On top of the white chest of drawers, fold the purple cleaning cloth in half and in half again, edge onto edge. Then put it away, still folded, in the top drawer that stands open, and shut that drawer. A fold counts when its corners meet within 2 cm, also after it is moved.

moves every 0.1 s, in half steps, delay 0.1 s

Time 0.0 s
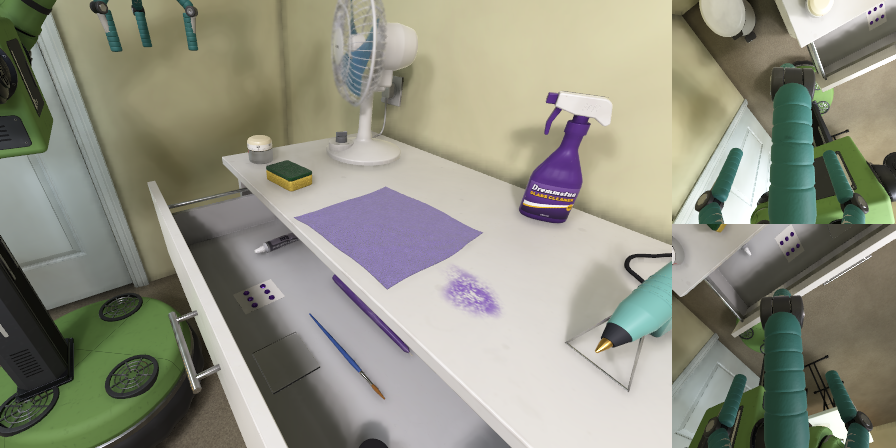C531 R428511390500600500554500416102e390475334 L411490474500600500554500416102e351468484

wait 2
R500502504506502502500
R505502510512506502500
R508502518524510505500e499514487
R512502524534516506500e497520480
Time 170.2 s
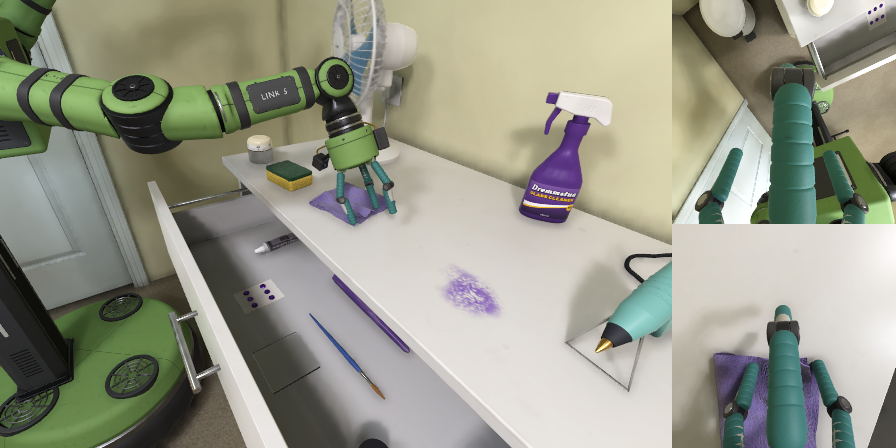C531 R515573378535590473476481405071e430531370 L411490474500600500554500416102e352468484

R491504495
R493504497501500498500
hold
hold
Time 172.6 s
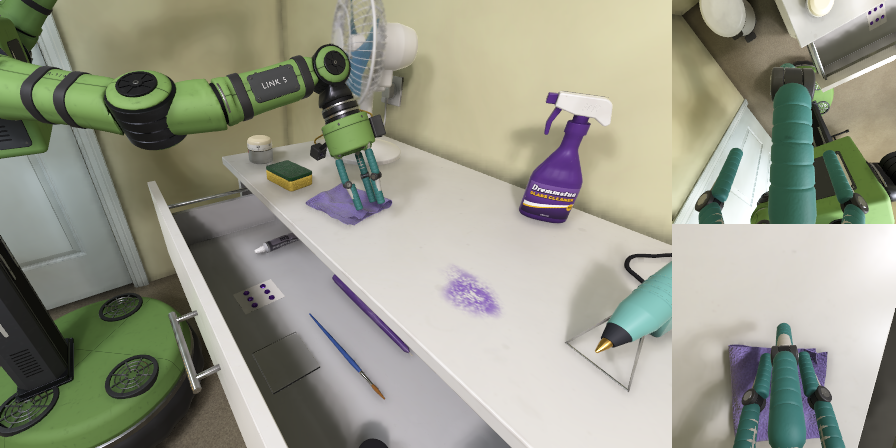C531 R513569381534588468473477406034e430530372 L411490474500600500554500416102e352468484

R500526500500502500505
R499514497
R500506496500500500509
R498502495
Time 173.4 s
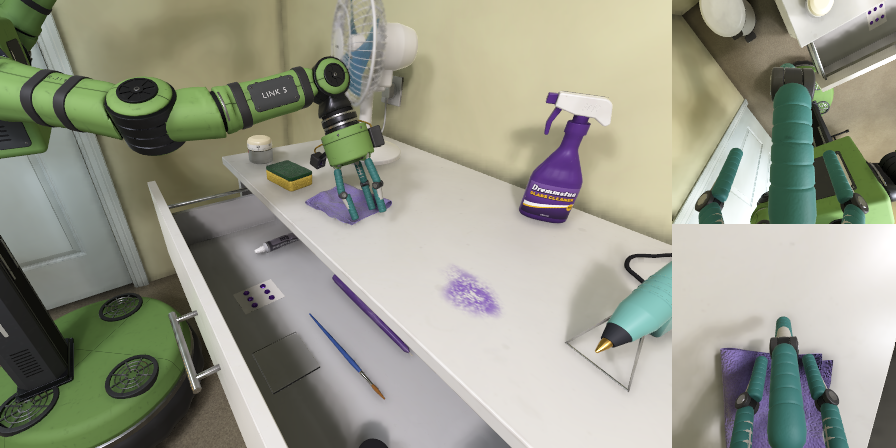C531 R513573380534588468473476407048e430532371 L411490474500600500554500416102e352468484

R500486496
R499472497500500500500e502480494
R499460497503500497503
R499466497
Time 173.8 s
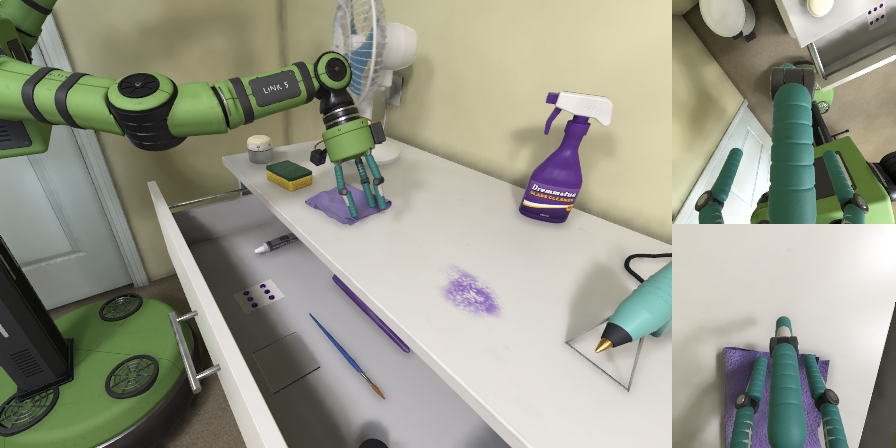C531 R513570379533588466473474407048e430530372 L412490474500600500554500416102e352468484

R500480500503500497500
hold
hold
hold
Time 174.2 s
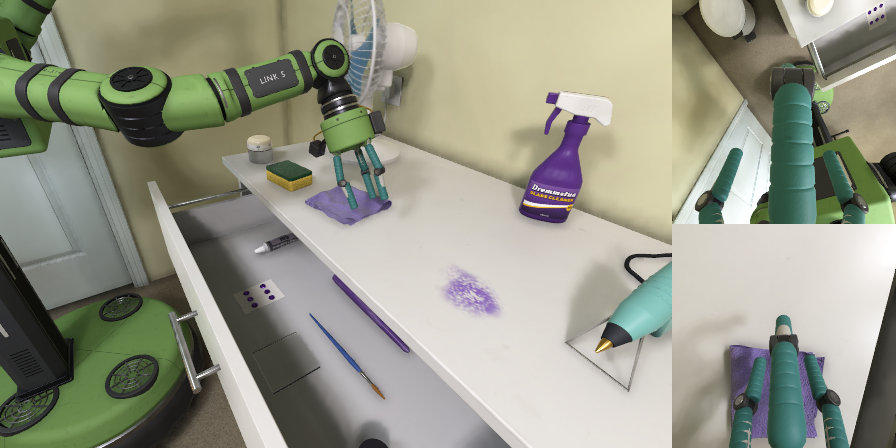C531 R513567379534588468473477407051e430528370 L411490474500600500554500416102e351468484

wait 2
R502494494497484497500
R504488489494470493500
R507484481490458492500
R506484483490454492500
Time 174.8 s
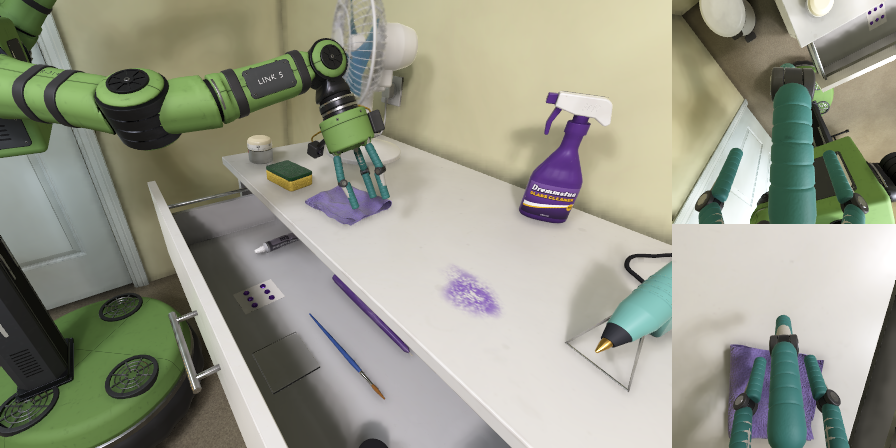C531 R513566379537588468476476406051e429529366 L411490474500600500554500416102e351468484

R506486483490454492500
R505490487491454490500
R505494487491456490500
R507496488491454490500
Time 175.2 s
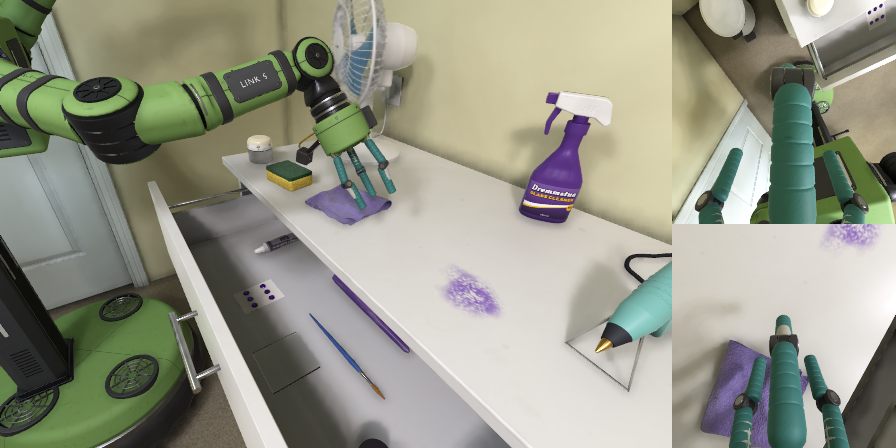C531 R514563375550583476504470405051e426530356 L411490474500600500554500416102e351468484

R507498488491454490500
R506500489491454490500
R505502491491456490500
R503504491491456490500
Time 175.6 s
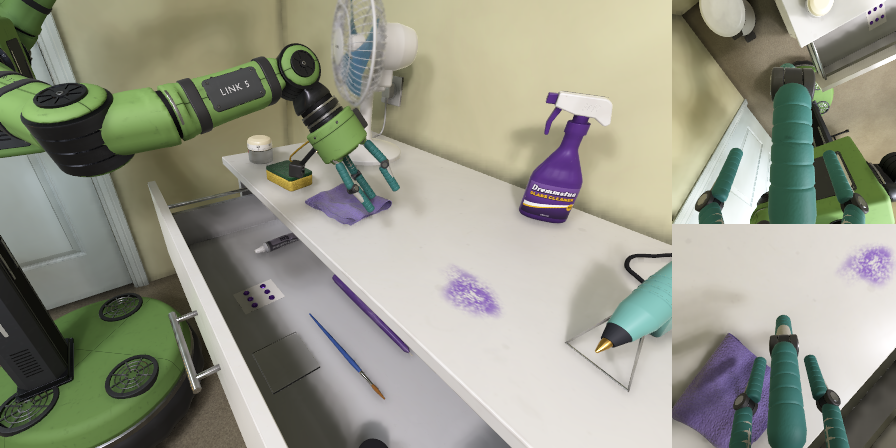C531 R515563373560579487528464411051e421530347 L411490474500600500554500416102e351468484

R504504489491456490500
R506504489491454490500
R505506491491454490500
R505506491491454490500
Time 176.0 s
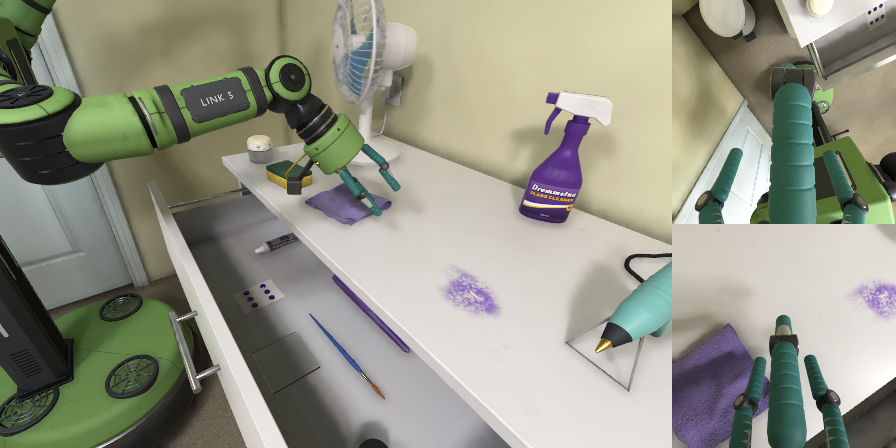C531 R516563372567574499548456424051e417530339 L411490474500600500554500416102e351468484

R503506491491456490500
R503506491491456490500
R503506493491454490500
R503506491491454490500
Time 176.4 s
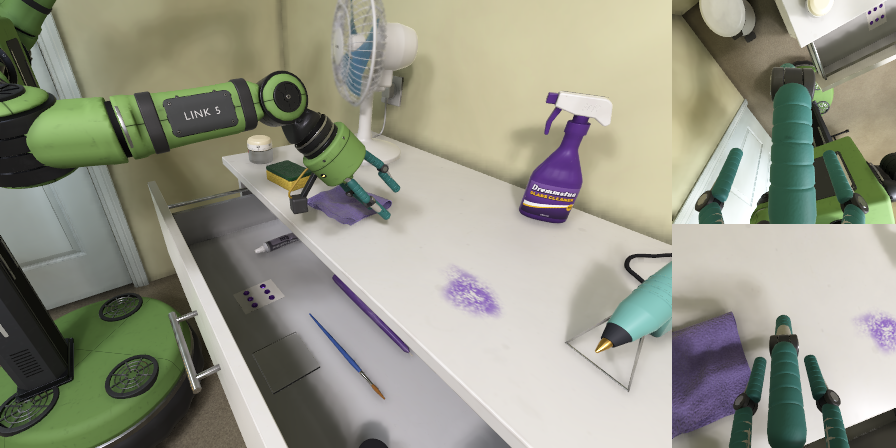C531 R517564370569571514563449442051e413529335 L411490474500600500554500416102e351468484

R505506491491454490500
R503508491489454489500
R503506493489454489500
R503506493489454489500
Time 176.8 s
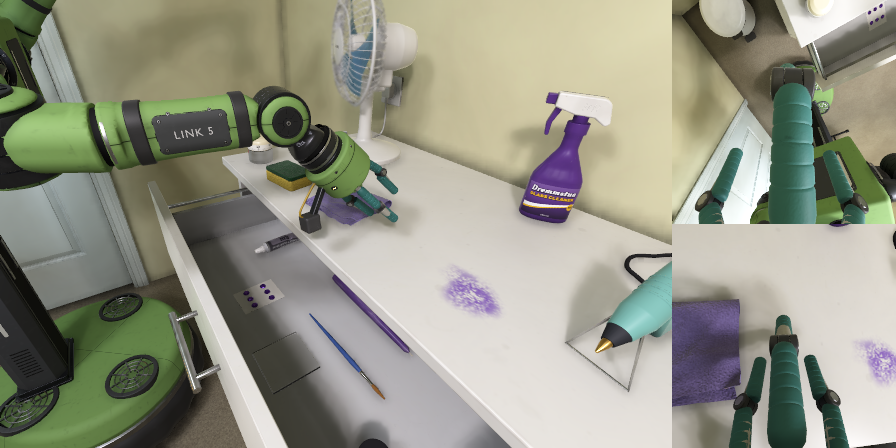C531 R518566369567568529573443464051e412529333 L411490474500600500554500416102e351468484

R503506493491454490500
R503508493490456492500
R501506496494470493500
R501502498495484496500
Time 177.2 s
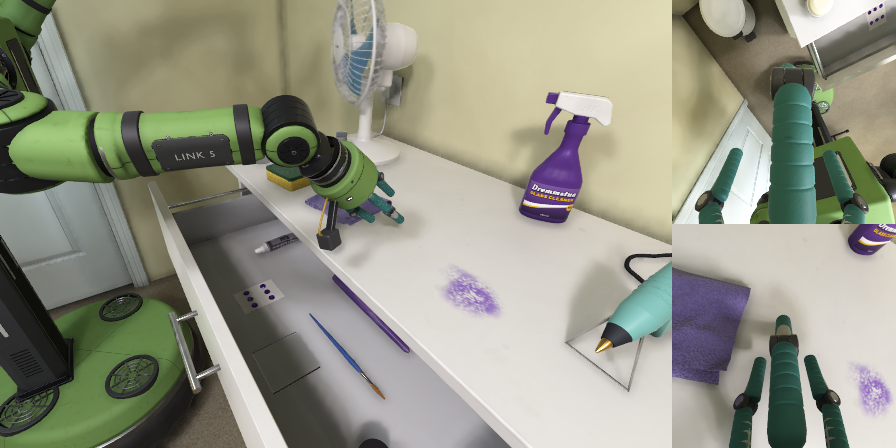C531 R518567367561566543577437488051e413530335 L411490474500600500554500416102e351468484

hold
hold
hold
R488496526504508512500
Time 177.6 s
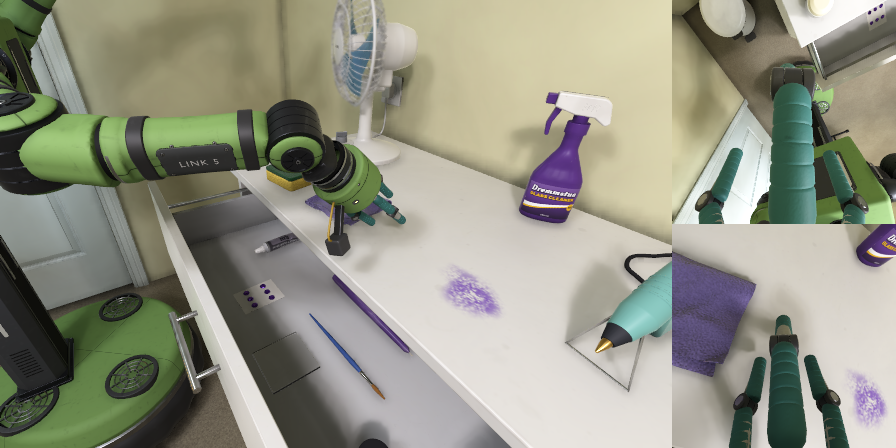C531 R518567367559566546576435494051e414531337 L411490474500600500554500416102e351468484

R475492550510516525500
R462486573515522535500
R459486576514524537500e509482505
R460486579514524537500e512486513
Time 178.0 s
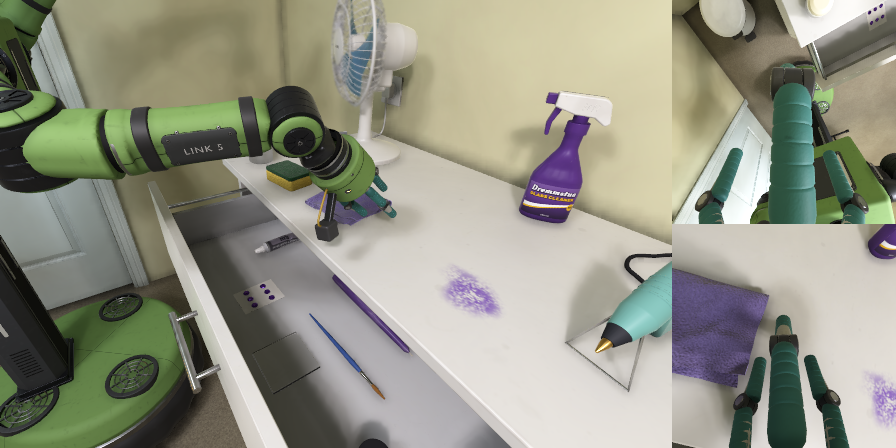C531 R515566374555571545582445486051e414530337 L411490474500600500554500416102e351468484

R462494578514520537500
R469516578510510529500
R476536574508498520500
R487544553
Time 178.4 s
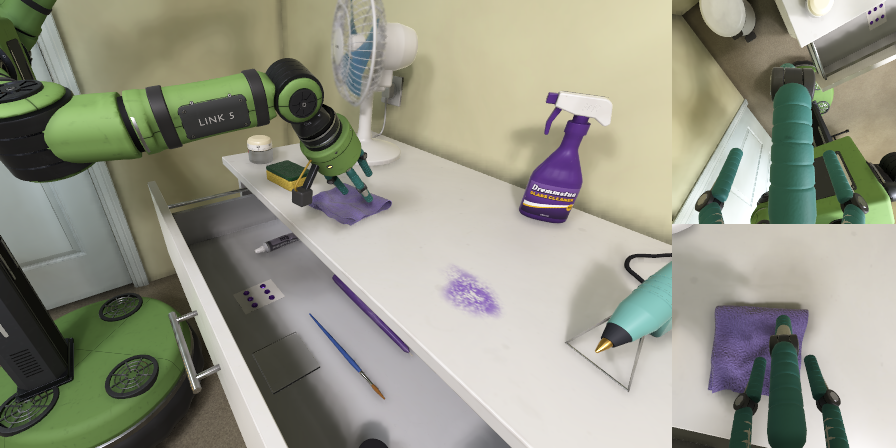C531 R509564385546577544589463472051e417529340 L411490474500600500554500416102e352468484

R495540526
R500528504
R500518500
R495508496
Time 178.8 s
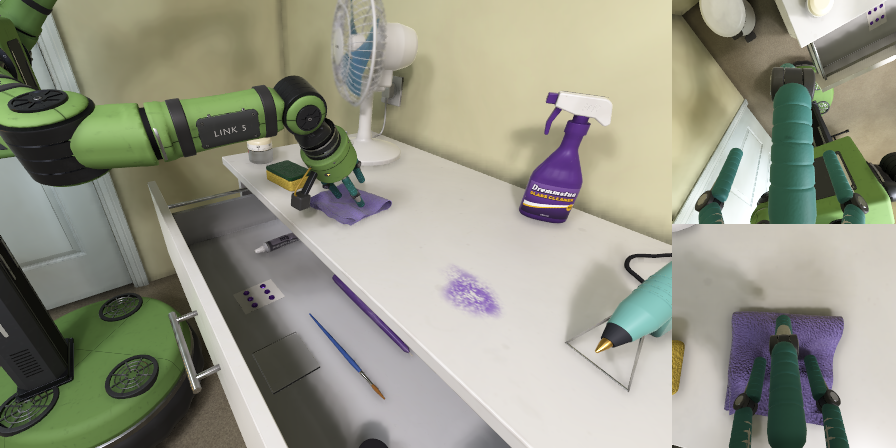C531 R507572394540579547591469473051e418531342 L412490474500600500554500416102e351468484

R490504492500504500500
R482504485499508502500
R475504476499512502500
R467504468499516502500
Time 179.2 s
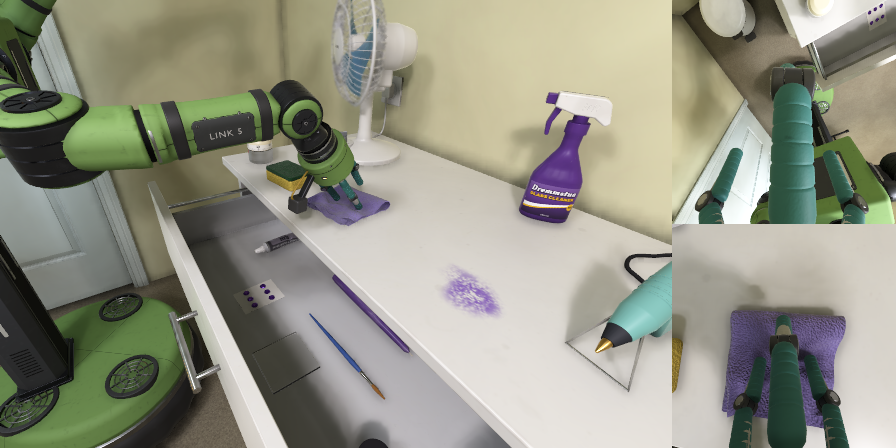C531 R505572393541578546591469472051e417531340 L411490474500600500554500416102e351468484

R461504466500518500500
R459504466500520500500
R458504465499520502500
R459504466499518502500
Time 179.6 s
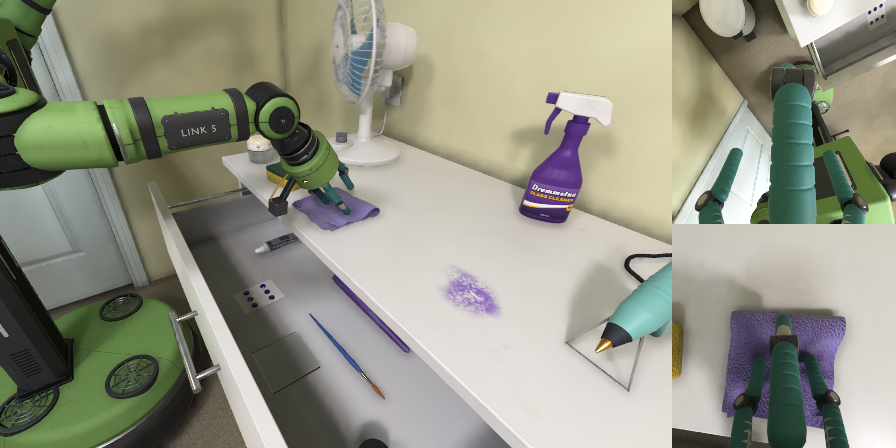C531 R499572388546578542587468463051e411528332 L411490474500600500554500416102e352468484

R461504466499518502500
R464504470500516500500
R469504474499516502500
R475504480501512503500
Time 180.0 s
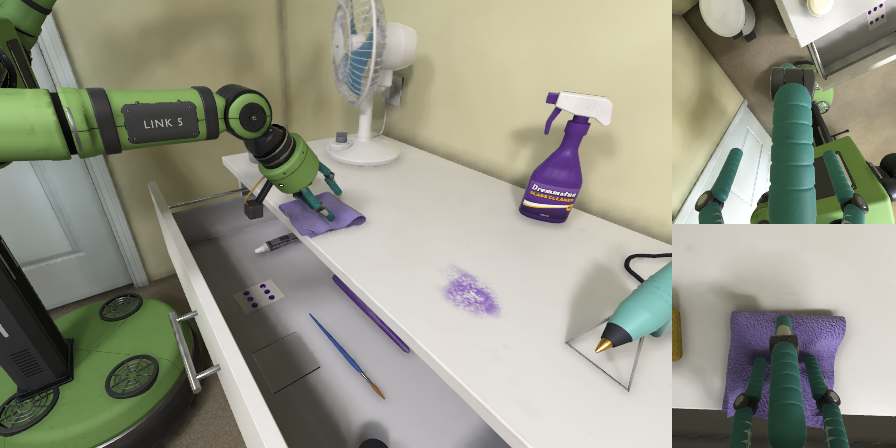C531 R493572382550578536583468453051e404523326 L411490474500600500554500416102e352468484

R482502485501508503500
R491494490
R494482493
R495466496500498500500
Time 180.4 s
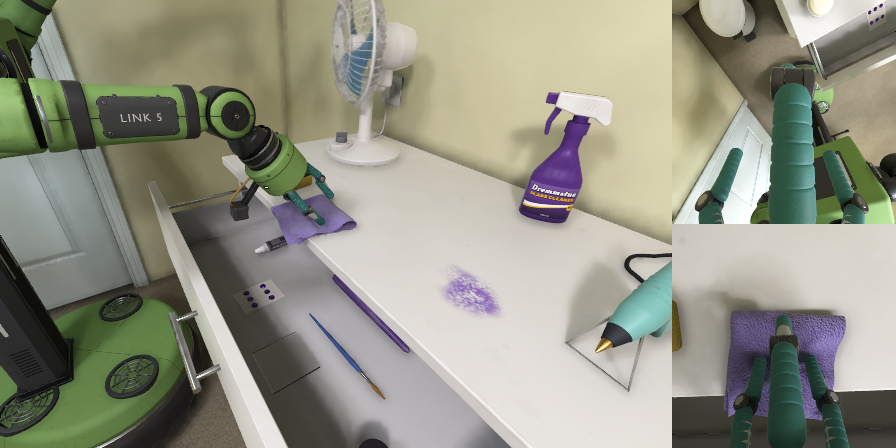C531 R489572379552579534580469448051e401520323 L411490474500600500554500416102e352468484

R490454492501496498503
R474462478502490494500
R455480460505486491504
R443496447509482488500
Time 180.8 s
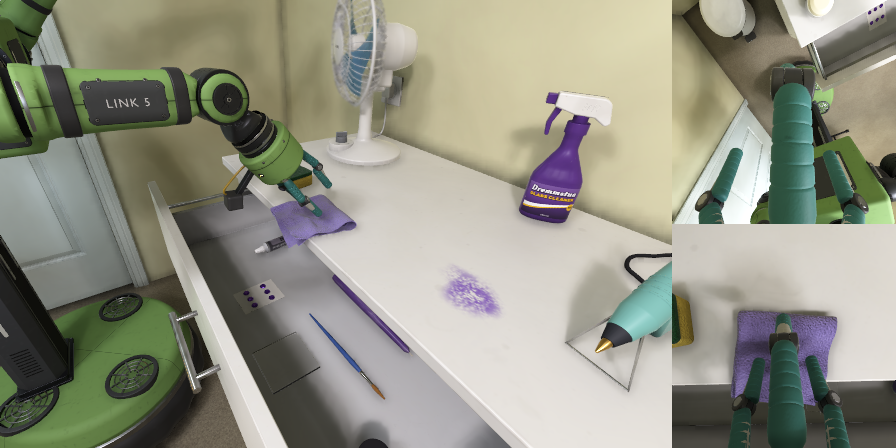C531 R487566378552578535581469450054e398517321 L412490474500600500554500416102e351468484

R444500445511482487500
R461500462508486490500
hold
hold
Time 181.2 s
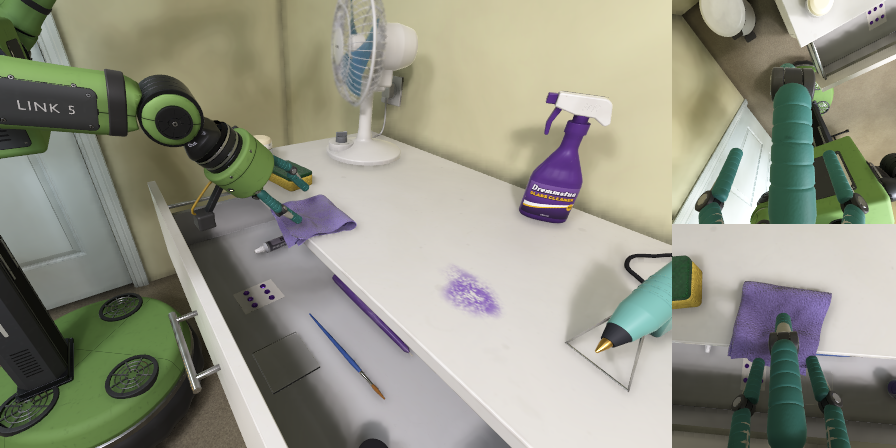C531 R478565369553572544583465457055e386509315 L411490474500600500554500416102e352468484

hold
hold
R530498528495510509497
R557500553491518514496
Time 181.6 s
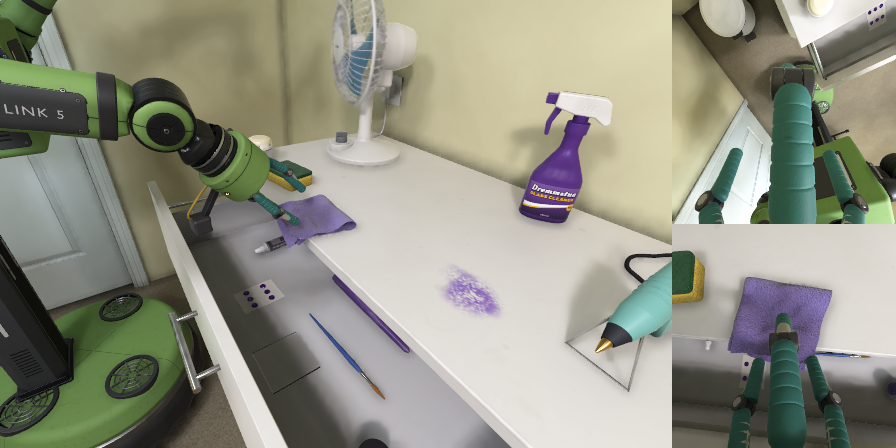C531 R478565369553572545584465458055e385509315 L412490474500600500554500416102e352468484

R569516566490524515500
R560536550491522512500
R534542528
R514532509497506501500
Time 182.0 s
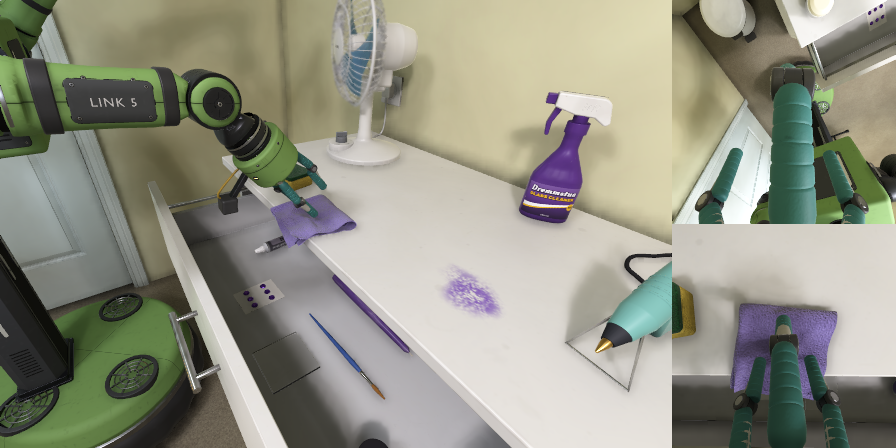C531 R486567377551578537582469451051e398517321 L412490474500600500554500416102e351468484

R502520501
R500514500
R504510506
R512506509
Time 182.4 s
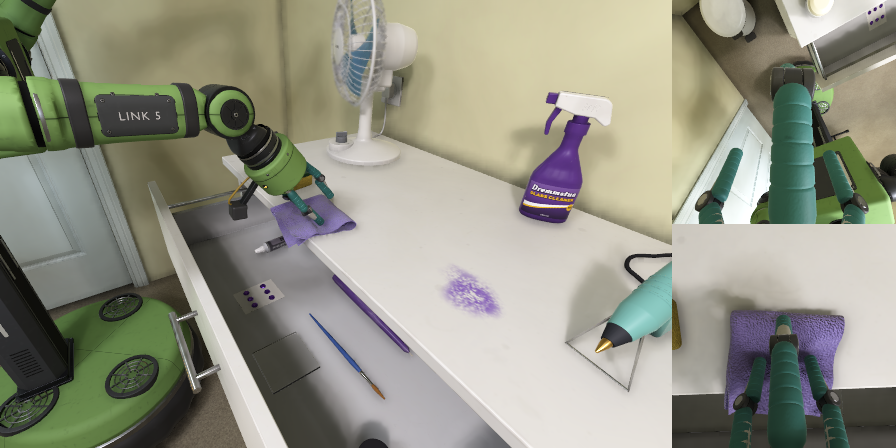C531 R489572379552579533580469449051e401520323 L411490474500600500554500416102e351468484

R522504515
R533504521
R540504525
R540504525
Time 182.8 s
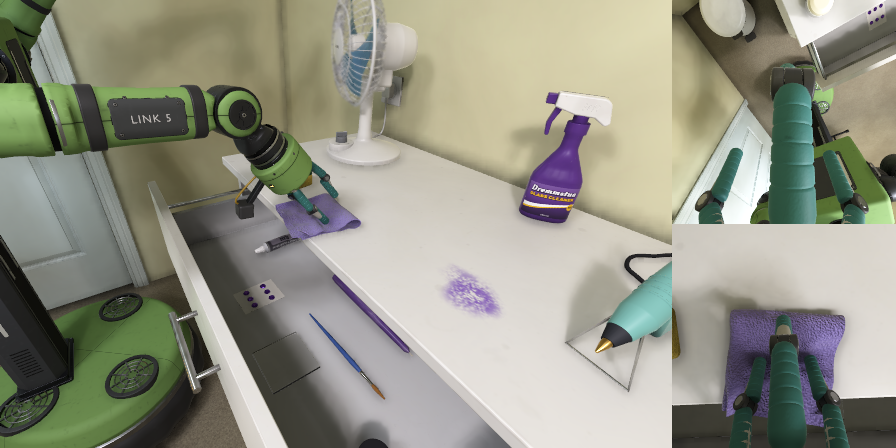C531 R491572381552579533580469448051e404523325 L411490474500600500554500416102e351468484

R533504521
R524502515
R514494509
R507482505
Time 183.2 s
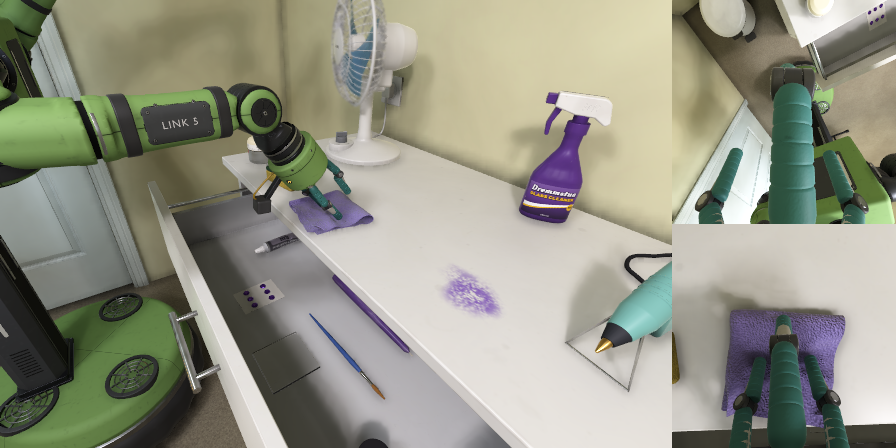C531 R498572385552579533580469448051e409527330 L411490474500600500554500416102e351468484

R496468500500504500500
R484458496501510498510
R472464494503518499500
R466476489504526501520
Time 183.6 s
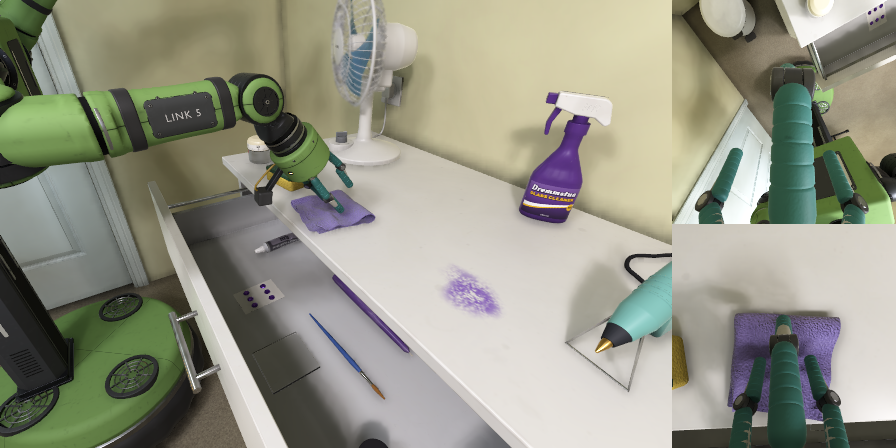C531 R498568385552579532579469447051e409526330 L412490474500600500554500416102e352468484

R464488489506532502500
R462494488506534502511
R462494488506534502500
R464494489503532503500
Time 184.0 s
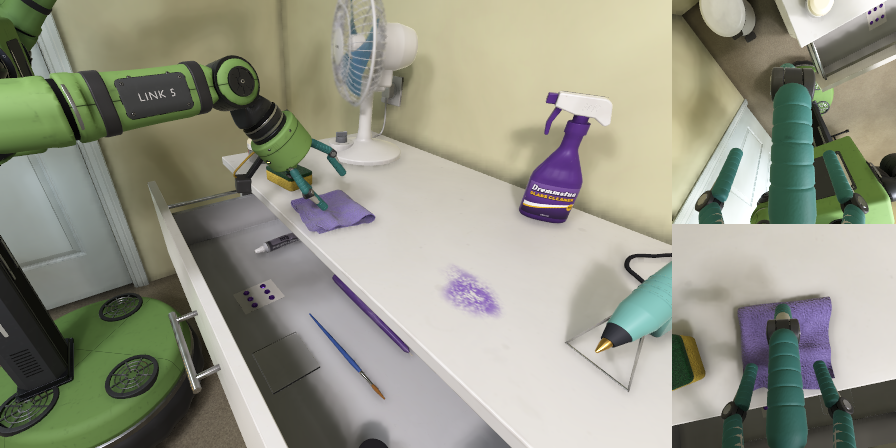C531 R492565383557578525569471433081e404522326 L411490474500600500554500416102e352468484

R476496491503522503500
hold
hold
R500502500500500500500
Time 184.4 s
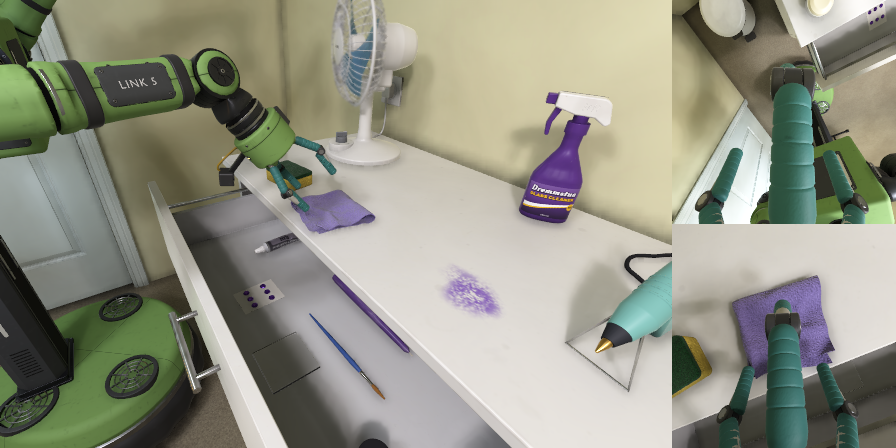C531 R487564382559579518558473423082e402520324 L411490474500600500554500416102e352468484

hold
hold
R499516502504496501486
R497532501506492502500
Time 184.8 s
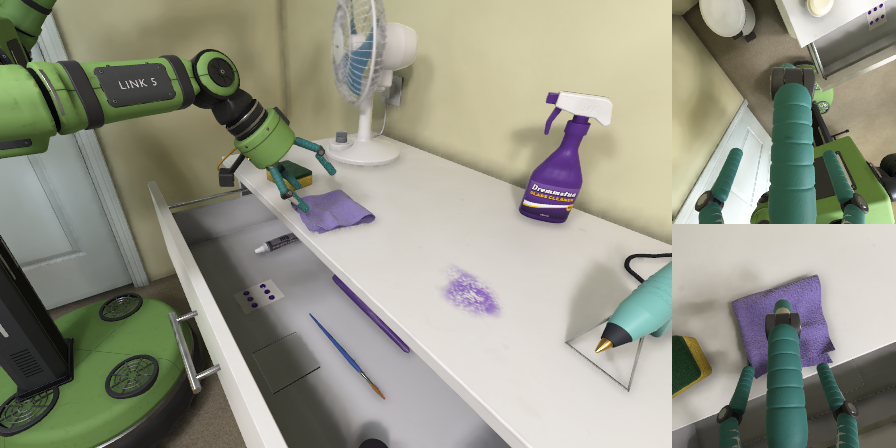C531 R487564382559579518558473423082e402520324 L411490474500600500554500416102e352468484

R497542501502492501500
R497540501496494499500
R499530504494498498500
R499526502494498498504
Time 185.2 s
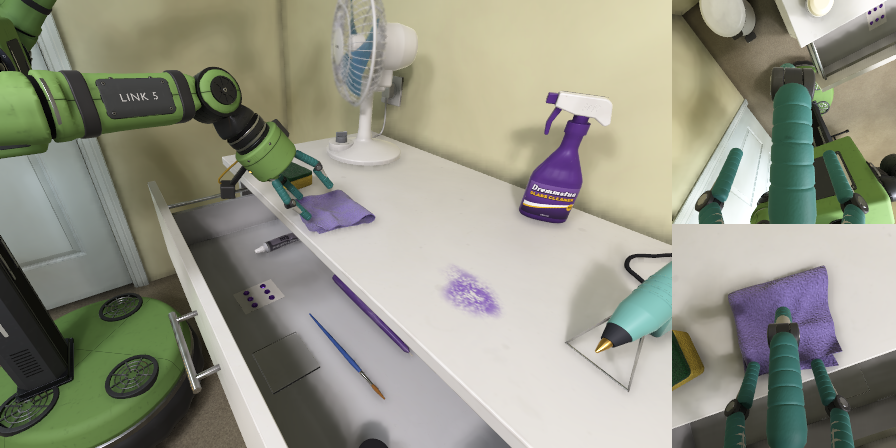C531 R487570382558579521561474425068e401520323 L411490474500600500554500416102e351468484

R504514500496496499500
R505506498498492499505
R507506498499490502500
R509506499499488502504
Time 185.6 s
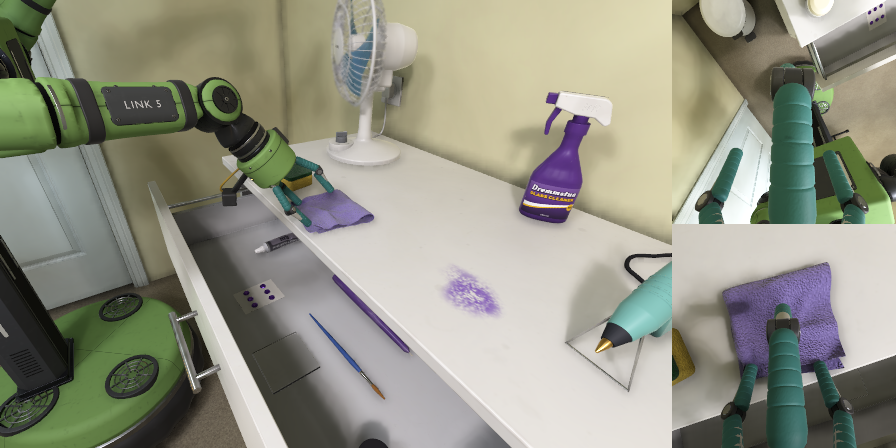C531 R487572382559578520563472427077e402521324 L411490474500600500554500416102e351468484

R511506498500488500500
R511504498498488499500
R507496498
R505486498
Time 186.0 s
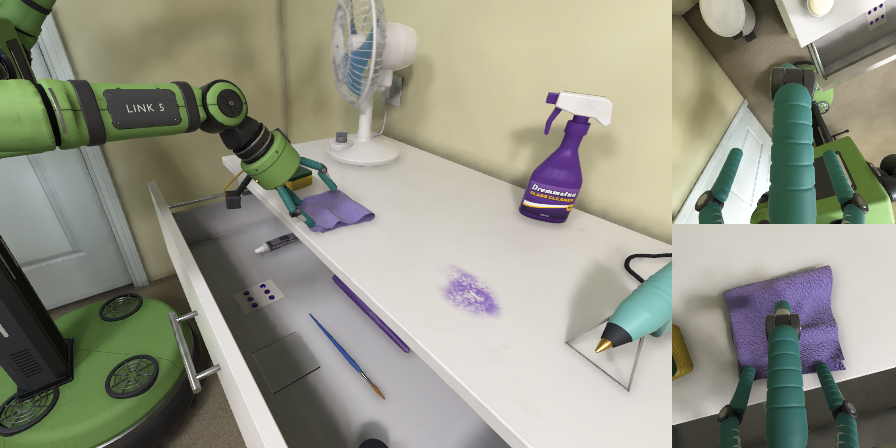C531 R488572382557578524568472432081e402521324 L411490474500600500554500416102e351468484

R503468499
R500452500500500500497
R491450495500504500496
R486462493500508500500
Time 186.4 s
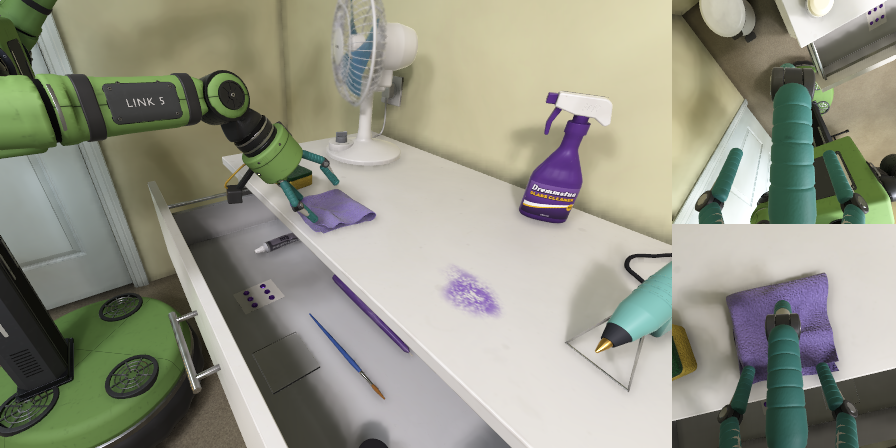C531 R489568382557579524569472433079e402521324 L412490474500600500554500416102e352468484

R488480491500508500503
R493492495
hold
hold
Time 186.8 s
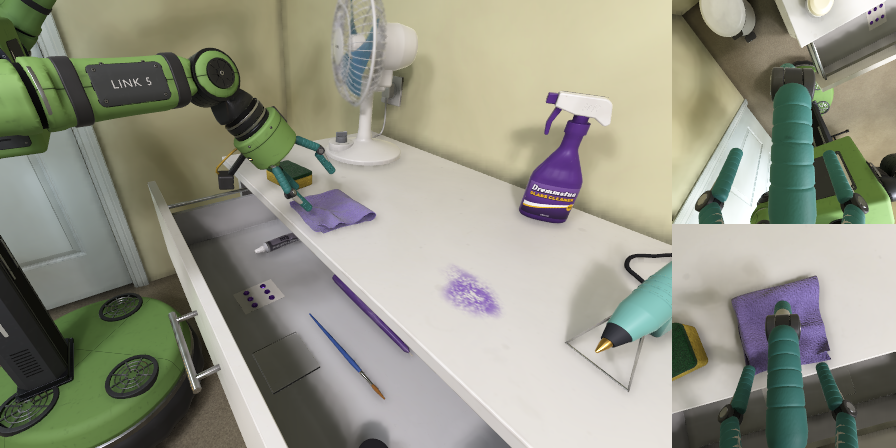C531 R487563381557579522566471431080e401519323 L411490474500600500554500416102e352468484

hold
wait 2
R517510500494488498483
R532522499489474496486
R535536503484462492500
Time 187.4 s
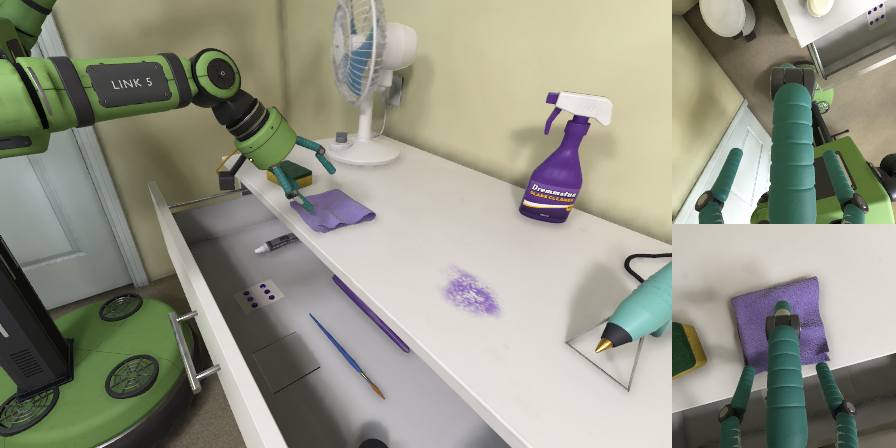C531 R488564381557579523568470433077e401519323 L411490474500600500554500416102e352468484

R524544505484460492500
R511538506488474493503
R504528501493492495511
R504516495499510497500
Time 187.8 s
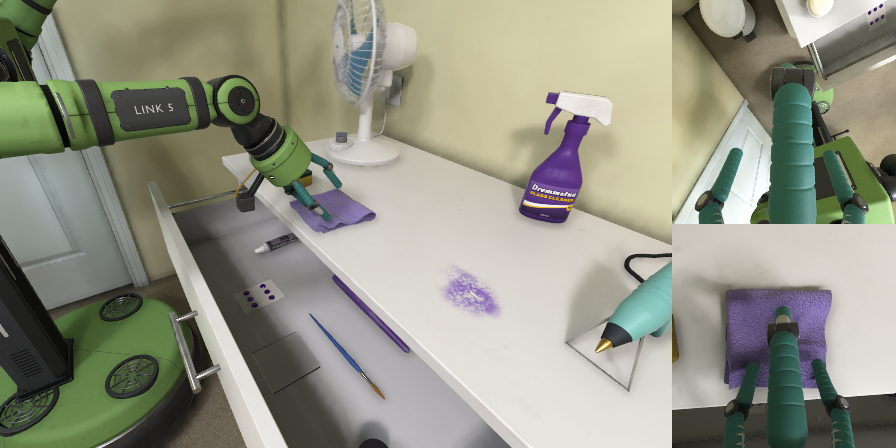C531 R492571381555579527578462451072e404522325 L412490474500600500554500416102e351468484

R505508491504520501505
R505506487507522505500
R506508489509520505500
R506508489511514506500
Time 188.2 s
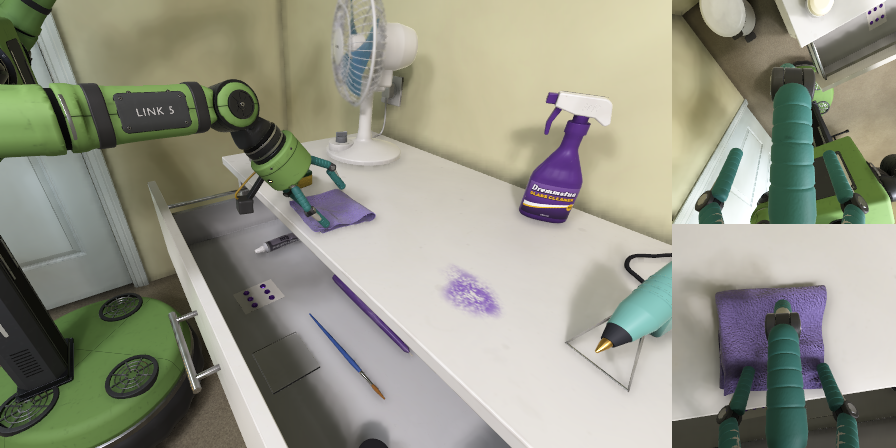C531 R493572380557579524574464443082e404523325 L411490474500600500554500416102e351468484

R505508493512508507500
R502508494
R501506496506502502504
R501498496500504500500
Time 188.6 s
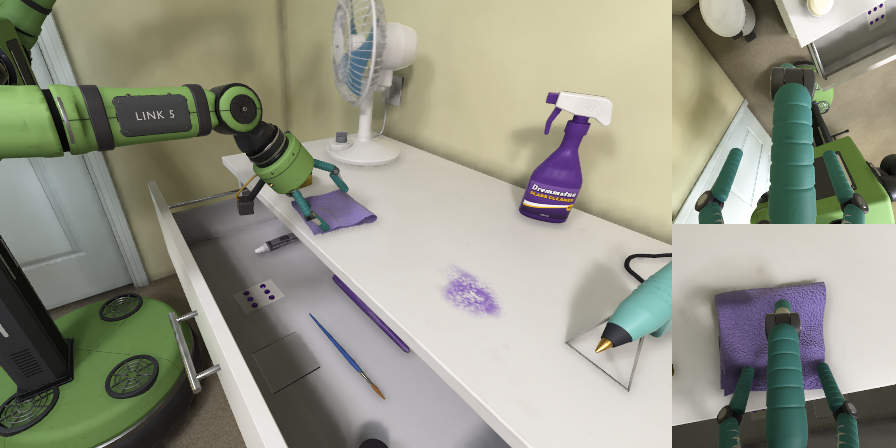C531 R493572379556579526572470437082e404523325 L411490474500600500554500416102e351468484

R501488496498506499508
R502470494496510499500
R498454493498512499495
R485450494500508500500
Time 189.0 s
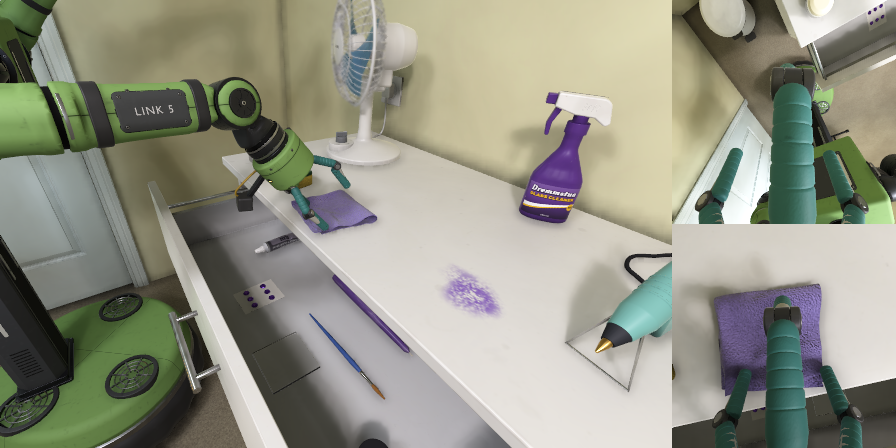C531 R493571378557579524570469435090e404522325 L412490474500600500554500416102e351468484

R473458498500500500500
R475476499
R485490501500496500500
hold
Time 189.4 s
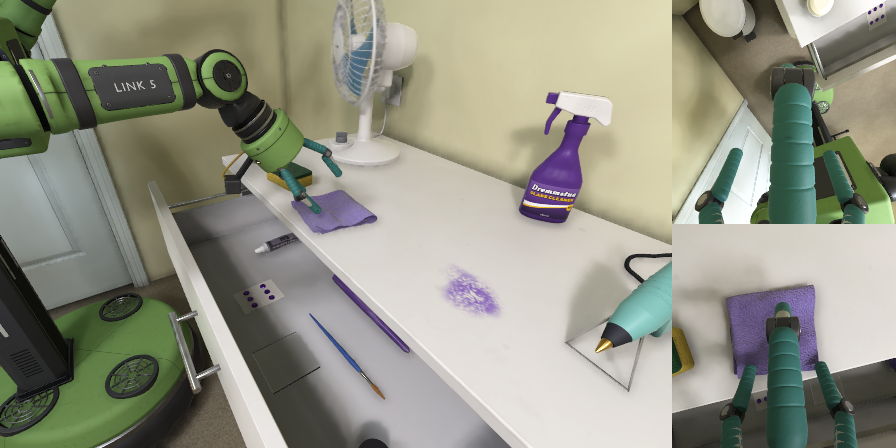C531 R490563378558579522568469434077e401519323 L411490474500600500554500416102e352468484

hold
hold
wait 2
R523506524500486500479
R545514547500474500473
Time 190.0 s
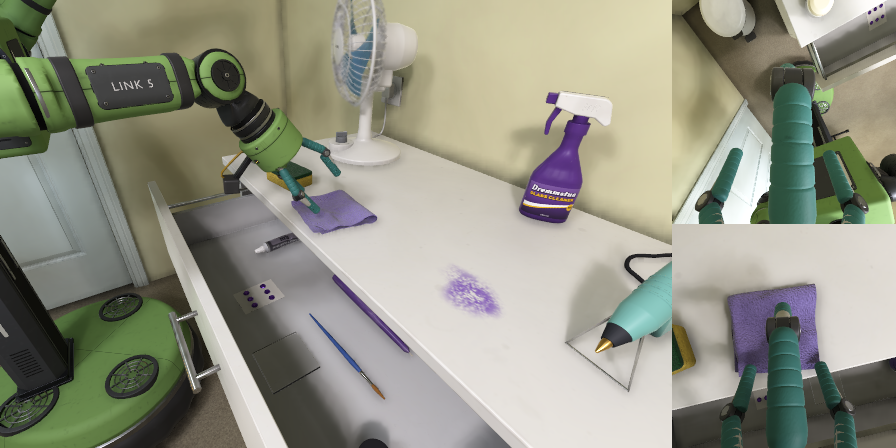C531 R489563378557579523569469434077e401519323 L411490474500600500554500416102e352468484

R554532556500468500500e554546544
R547544545500474500500
R528544523500484500500
R512534509
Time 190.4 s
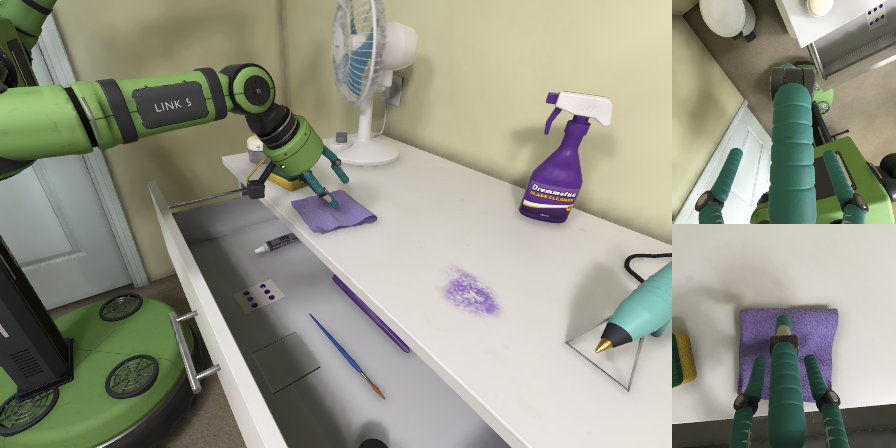C531 R497568385553579531578470446050e408526329 L412490474500600500554500416102e351468484

R500522500
R498514499
R493508495
R486504491500498500500
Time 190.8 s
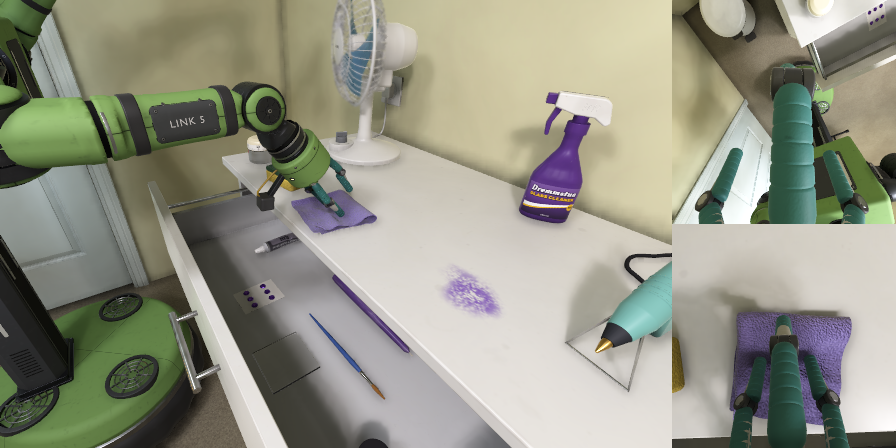C531 R498572387552579533580470448050e410527331 L411490474500600500554500416102e351468484

R474504484
R465504479500496500500
R460504475500496500500
R459504474
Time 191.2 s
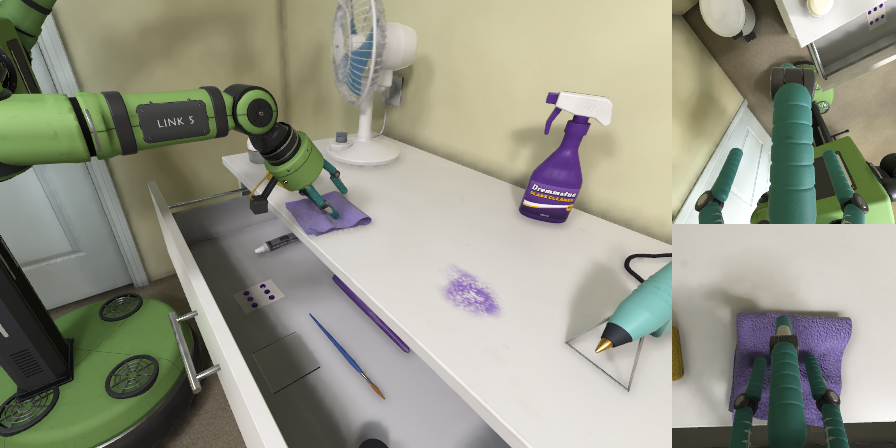C531 R495572385552579534580469449050e407525328 L411490474500600500554500416102e352468484

R466504477499496502500
R474502484
R485494490
R491480495
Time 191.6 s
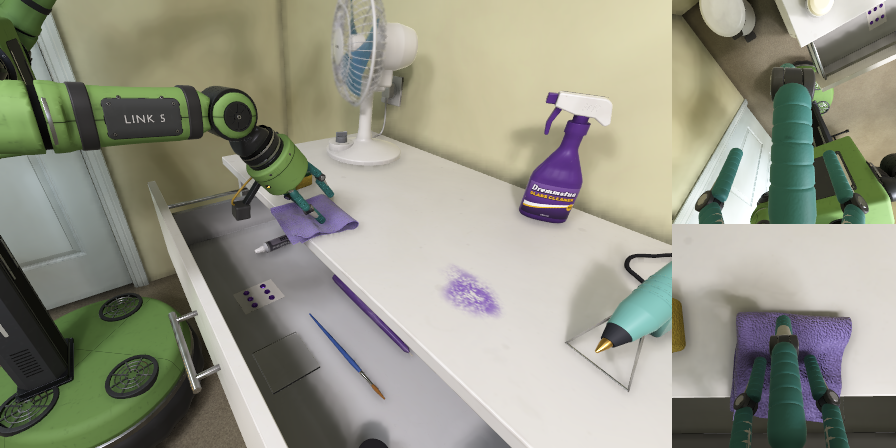C531 R489572381551579535581469451050e401520323 L411490474500600500554500416102e352468484

R495458496500498500500
R493438495500496500500
R493448495
hold
